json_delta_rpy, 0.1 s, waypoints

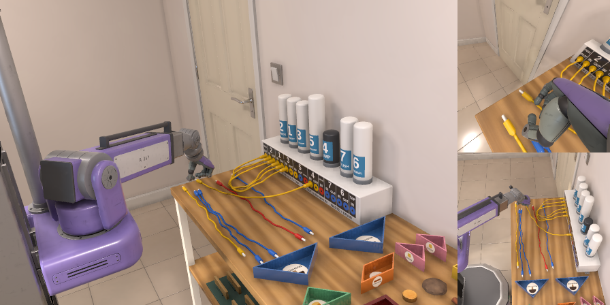R 483 434 36, -29 17 -94, 90 39 -21, 6, tips 17 30 104, 18 66 105, 7 36 86, -8 32 79, -18 32 70. Base. Camera -8 -1036 767, 37 85 -38, 89 -44 -11

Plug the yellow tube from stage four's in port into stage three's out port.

{"arm": {"position": {"x": 8.9, "y": 9.8, "z": -7.6}, "rotation": {"roll": 1.3, "pitch": -3.7, "yaw": -3.8}, "grip": 0.06, "thumb": {"thumb_x": 0.0, "thumb_y": -0.1, "thumb_z": 0.0}, "index": {"index_x": 0.0, "index_y": 0.1, "index_z": 0.0}, "middle": {"middle_x": 0.0, "middle_y": -0.3, "middle_z": -0.7}, "ring": {"ring_x": 0.0, "ring_y": -0.1, "ring_z": -0.4}, "little": {"little_x": 0.2, "little_y": 0.2, "little_z": 0.6}}, "base": {"forward": -0.4, "left": -0.2, "turn_left": 0.0}}
